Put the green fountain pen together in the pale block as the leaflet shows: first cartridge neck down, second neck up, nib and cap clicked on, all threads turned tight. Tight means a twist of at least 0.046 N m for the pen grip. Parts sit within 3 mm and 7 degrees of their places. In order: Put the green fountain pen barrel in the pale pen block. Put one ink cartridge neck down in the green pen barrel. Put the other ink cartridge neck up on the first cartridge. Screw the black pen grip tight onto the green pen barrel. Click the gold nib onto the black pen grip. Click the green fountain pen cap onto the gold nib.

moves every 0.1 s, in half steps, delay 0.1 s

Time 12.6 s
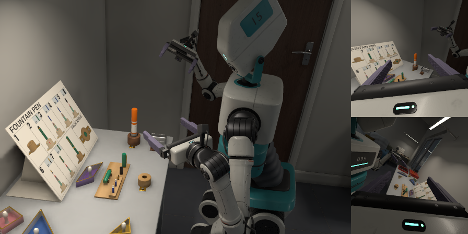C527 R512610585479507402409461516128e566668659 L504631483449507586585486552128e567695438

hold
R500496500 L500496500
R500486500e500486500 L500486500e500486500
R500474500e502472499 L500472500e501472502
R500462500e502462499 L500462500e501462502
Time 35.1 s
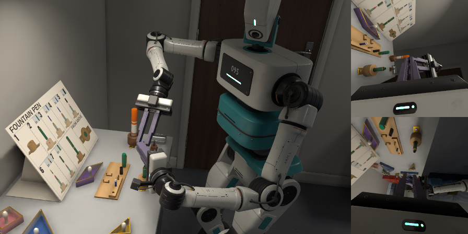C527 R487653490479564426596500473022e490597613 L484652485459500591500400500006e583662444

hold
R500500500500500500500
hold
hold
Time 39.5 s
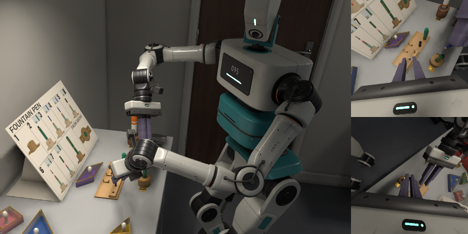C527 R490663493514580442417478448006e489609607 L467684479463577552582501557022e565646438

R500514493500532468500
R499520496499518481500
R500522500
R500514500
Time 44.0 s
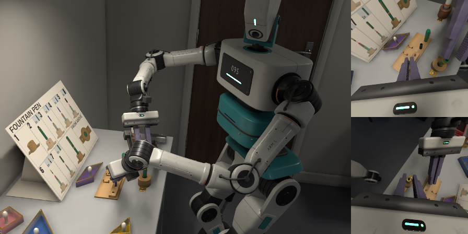C527 R489672493519577439405498468022e491615608 L464686484464577552582500557006e562646440

R478502513518454519500 L531456493
R475510513520446522500 L539456492
R471512515523446523500 L541456496e523504481
R470510516523446523500 L542458500
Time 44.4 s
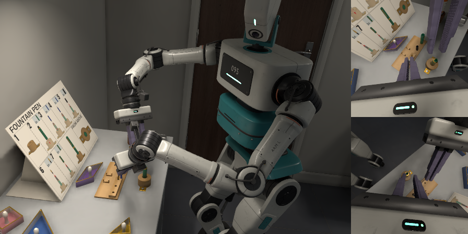C527 R484671496525586456420492440026e488611598 L470677482463577552582500557006e566646435

R470510516522446524500 L542462507
R469510515522446524500 L548468523
R468512513522448524500 L552474539
R466520514520450525500 L550484548
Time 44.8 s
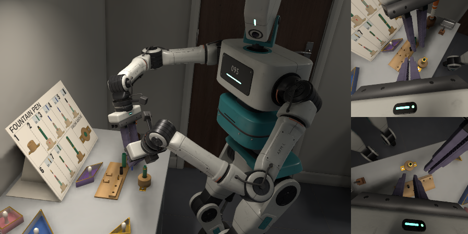C527 R478673500522596481453494412026e488606583 L479668484463577552582500557006e571647432

R466530514514452524500 L546496548
R465544512509456523500 L527510532
R467552509505462521500 L509520513
R476546507503472515500 L501516502
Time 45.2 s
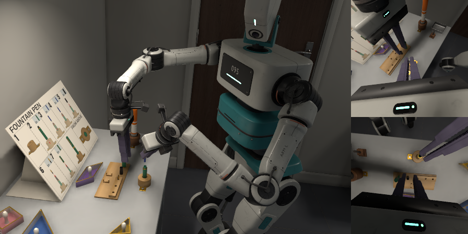C527 R471678502510599497484499401026e489604575 L488667493463577552582500557006e575649432

R483530504501484512500
R491512501500492507500
R498504501
hold
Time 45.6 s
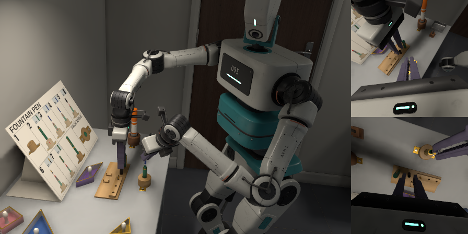C527 R466687504500600500503500400026e489606574 L489669494464577552582500557006e575650432

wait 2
R500502500 L500502500
R500506500 L500506500
R500508500 L500508500
R500510500 L500510500
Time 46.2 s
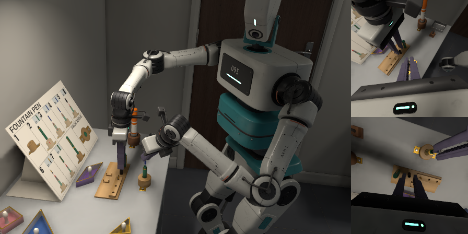C527 R466687504500600500503500400026e489607574 L489670494464577552582500557006e576650432

R500510500 L500512500
R500510500 L500512500
R500510500 L500510500
R500510500 L499510498
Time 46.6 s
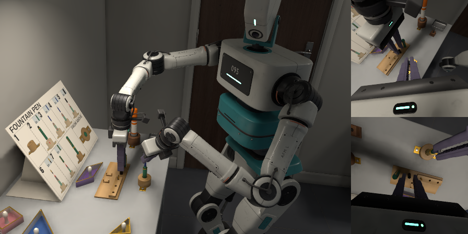C527 R466689504500600500503500400026e489608574 L489672494464577552582500557006e576651433

R500510500 L499510498
R500510500 L500510500
R500510500 L501510502
R500510500 L500510500e505508507
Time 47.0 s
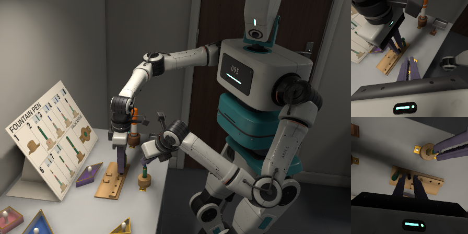C527 R466692504500600500503500400026e490609574 L489674493464577552582500557006e577652433

R500508500 L500508500500500500516
hold
hold
hold
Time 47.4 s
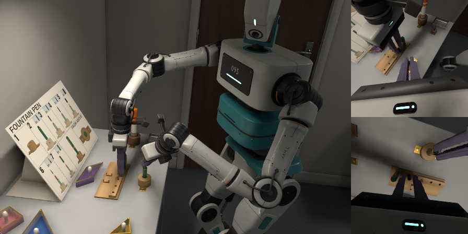C527 R466693504500600500503500400026e490610573 L489676494464577552582500557006e578653434

hold
hold
R500500500500500500482
hold
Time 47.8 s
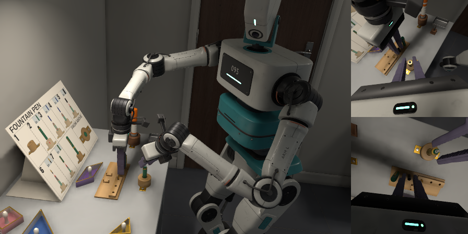C527 R466693504500600500503500400026e490610573 L489676494464577552582500557022e578653434

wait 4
R500500500500500500495
hold
hold
R500490500 L500504500502498503512
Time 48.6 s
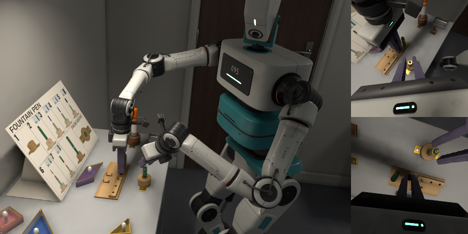C527 R466693504500600500503500400012e490610573 L489676494464577552582500557022e578653434

R500478500 L498510501507494507500
R502464499500498500500 L498518501514488512500
R508454497499490498500 L497524502519484516500
R516448491499474498500 L498526504520484518500
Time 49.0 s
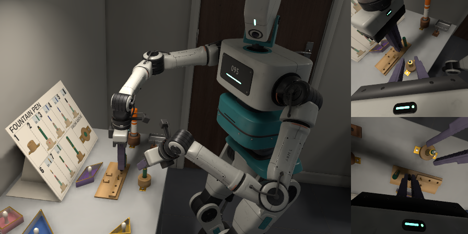C527 R467687504500600500504500400012e489608574 L488679494456571555578501562034e583656434

R525444487502458499500 L498526501521484519500
R533442484503448500500 L497524500521484519500
R539444482500442500500 L498524501520484518500
R542454480500440500500 L498518501515486514500
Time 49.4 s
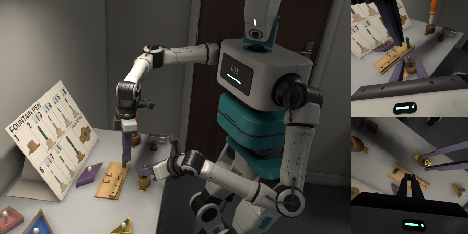C527 R473675501500600500537500407012e489601574 L488684494440554559570501571034e598662437

R546466478500440500500 L500512500509490509500
R550480474500440500500e505482482 L499506498505496504500
R550488474500442500500 L500502500503498500466
R546498478500450500500 L500500500500500500500
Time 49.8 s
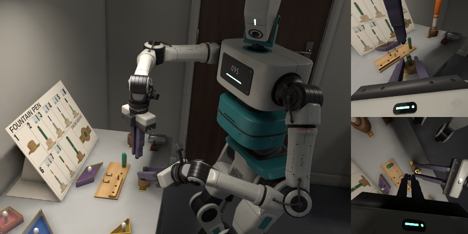C527 R483668496499600500574500433012e489597571 L487686494434547558566500575034e605665441

R537506484499460498500
R520516491499478498500
R506520498
R500514500500500500500
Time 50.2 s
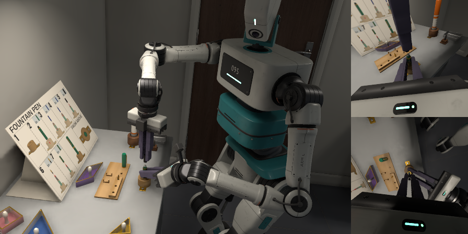C527 R489670493500600499588500453012e490597568 L488686494434547558566500575015e605665441

hold
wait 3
R500502500
R498506501
R498510501
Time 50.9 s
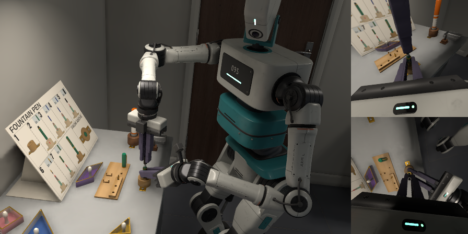C527 R489672493500600499588500452012e490598568 L488686494434547558566500575015e605665441

R500512500
R500512500
R500512500
R500510500
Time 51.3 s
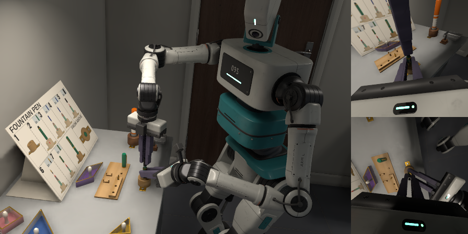C527 R489674493500600499588500452012e490599568 L488686494434547558566500575015e605665441

R500510500
R500510500
hold
hold
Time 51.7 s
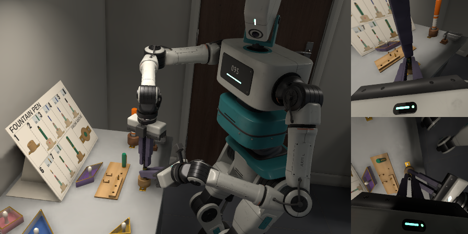C527 R489676493500600499588500452012e490600568 L488686494434547558566500575015e606665441

R499504498500544500500
R499504498500588500500
R500504500500606500500
R500504500500606500500
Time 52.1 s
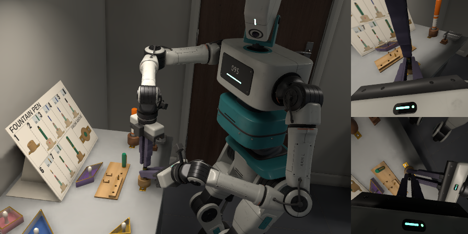C527 R489676493500600500569500427012e490600568 L488686494434547558566500575015e606665441

R500502500500606500500
R500502500500608500500
R500502500499608498500
R500502500499606498500
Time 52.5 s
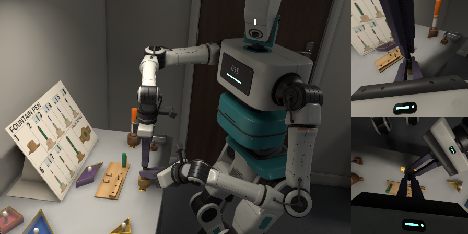C527 R489676493499600500486500401012e490601568 L488686494434547558566500575015e606665441

R500502500500606500500
R500502500500608500500
R500502500499608498500
R500502500497608500500
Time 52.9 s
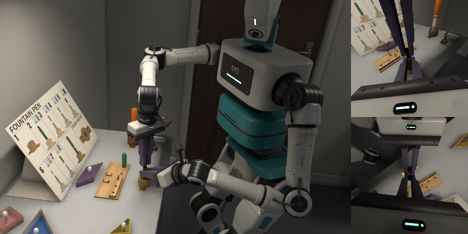C527 R489676493500600500419500441012e491601568 L488686494434547558566500575015e605665441

R500502500500606500500
R500502500500606500500
R500502500500606500500
R500502500500606500500e500496500
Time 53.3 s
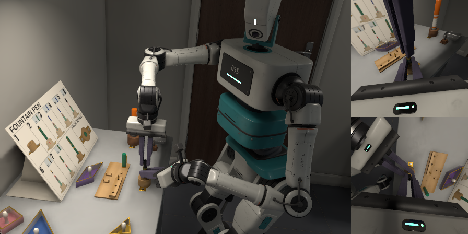C527 R489676493500600500400500507012e490602568 L488686494434547558566500575015e605665441

R500502500500606500500
R500502500500606500500
R500502500500606500500
R500502500498606501500
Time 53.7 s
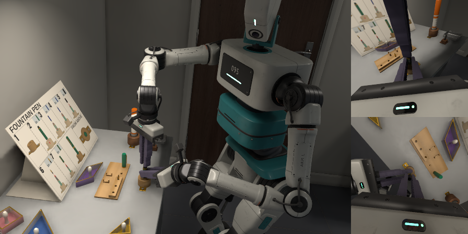C527 R489676493500600500444500583012e490601568 L488686494434547558566500575015e605665441

R499502498498606501500
R499502498499606498500
R499502498499606498500
R502502499500606500500
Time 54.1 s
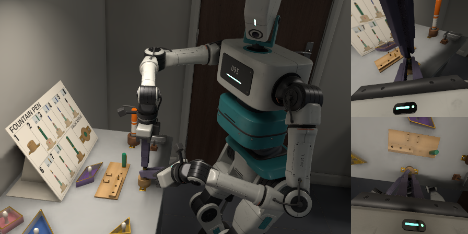C527 R489676493500600500520500598012e490602568 L488686494434547558566500575015e605665441

R502502499500606500500
R499502498500598500500
R499502498498562501500
R499502498498522501500
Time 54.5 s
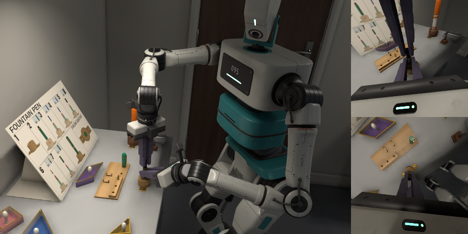C527 R489676493500600500580500559012e491603568 L488686494434547558566500575015e606665441

hold
hold
R500502500500500500510
hold
hold
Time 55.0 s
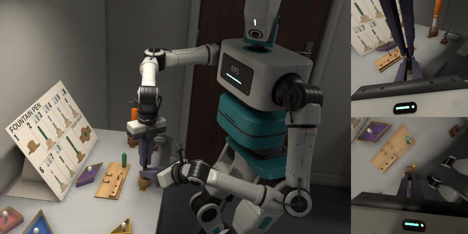C527 R489676493500600500583500555012e491603568 L488686494434547558566500575015e605665441

hold
hold
hold
R499498498500476500500
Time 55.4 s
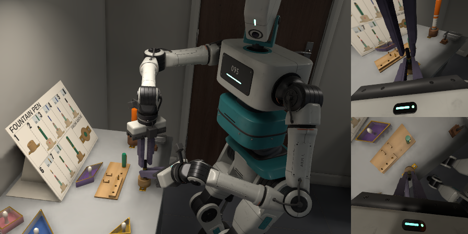C527 R489676493500600500583500556022e491603568 L488686494434547558566500575015e605665441

R499498498500436500500
R500500500500408500500
R500500500500398500500
R500500500500398500500
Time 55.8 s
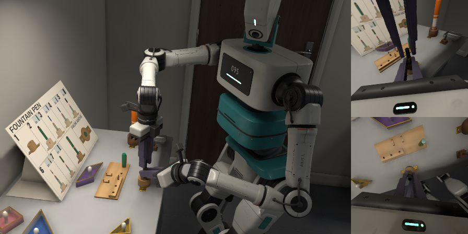C527 R489676493500600500546500589022e491603568 L488686494434547558566500575015e605665441

R500500500500398500500
R500500500500398500500
R500500500500398500500
R500500500500398500500
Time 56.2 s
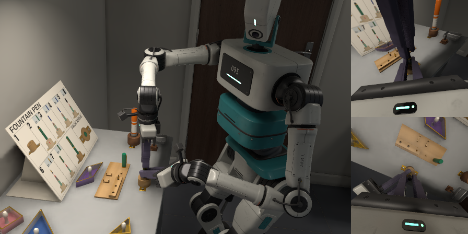C527 R489676493500600500471500596022e490602568 L488686494434547558566500575015e605665441

R500500500500398500500
R500500500500398500500
R500502500500398500500
R500502500500398500500
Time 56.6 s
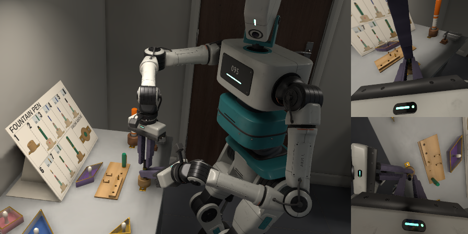C527 R489676493500600500418500557022e490602568 L488686494434547558566500575015e605665441

R500500500500398500500
R500498500500398500500
R500500500500398500500
R500500500500398500500
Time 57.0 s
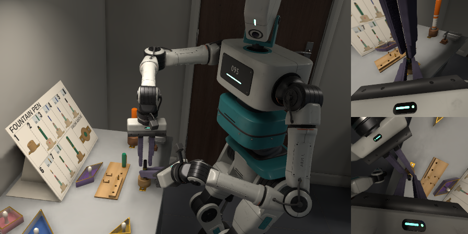C527 R489676493500600500404500474022e490602568 L488686494434547558566500575015e605665441

R500500500500400500500
R500500500500400500500
R500500500500398500500
R500500500501398502500
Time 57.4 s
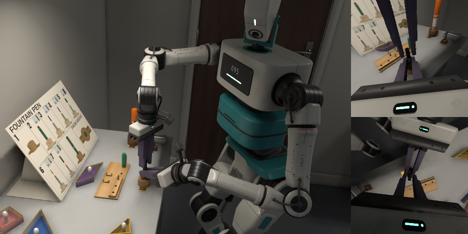C527 R489676493500600500448500414022e490601568 L488686494434547558566500575015e605665441

R500500500501398502500
R500500500500398500500
R500500500500398500500
R500500500500410500500
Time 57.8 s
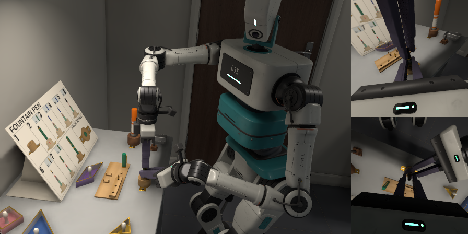C527 R489676493500600499522500403022e490601568 L488686494434547558566500575015e605665441

R499500498500430500500
R499500498500456500500
R500500500501480502500
hold
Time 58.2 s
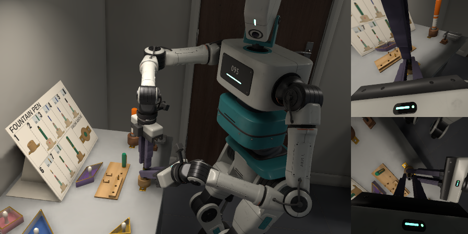C527 R489676493500600499563500422022e490601568 L488686494434547558566500575015e605665441

hold
R500500500500502500486
hold
hold
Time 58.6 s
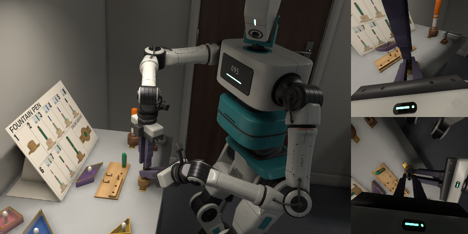C527 R489676493499600500563500422021e490601568 L488686494434547558566500575015e605665441

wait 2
R500500500500500500495
R500500500500524500500
R500500500499566498500
R500500500499596498500
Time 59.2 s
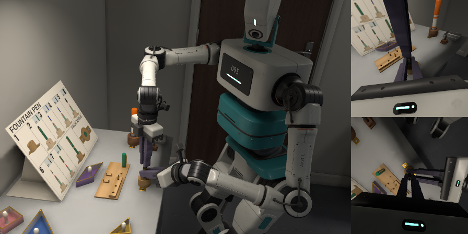C527 R489676493499600500557500418012e490601568 L488686494434547558566500575015e605665441

R500500500500604500500
R502500499500606500500
R502500499499606498500
R502500499499606498500e500496500
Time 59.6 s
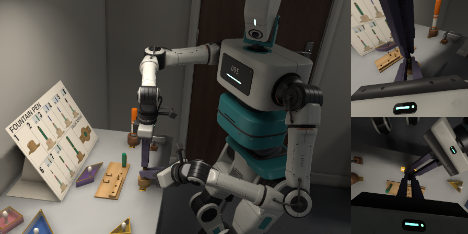C527 R489676493499600500486500401012e490601568 L488686494434547558566500575015e605665441

R500500500499606498500
R502500499500606500500
R502500499498606501500
R500500497497606500500
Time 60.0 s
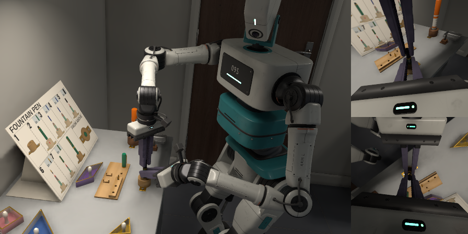C527 R489676493500600500426500433012e491601567 L488686494434547558566500575015e606665441

R499500498497606500500
R499500498500606500500
R499500498500606500500
R499500498498606501500
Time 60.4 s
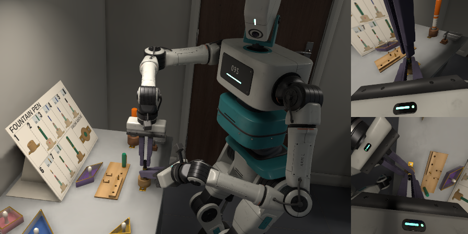C527 R489676493500600501401500517012e491601567 L488686494434547558566500575015e606665441

R499500498498606501500
R499500498498606501500
R499500498498606501500
R499500498498606501500
